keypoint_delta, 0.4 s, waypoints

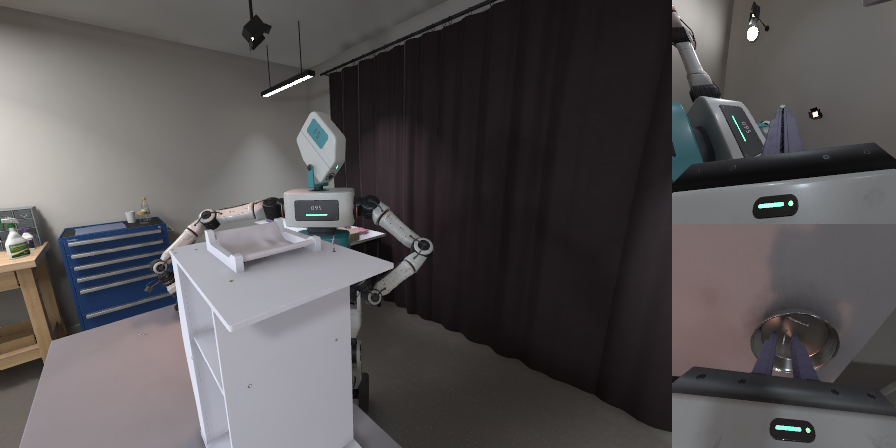R -733 673 1243, 30 93 22, -59 0 80, 24. L -19 314 1055, -55 -82 16, 35 -41 -84, 2. Base. Camera 703, -1 22 98, 100 3 0

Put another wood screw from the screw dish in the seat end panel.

R500503500486499518513499482 L499500500498502503502498496 B500500500
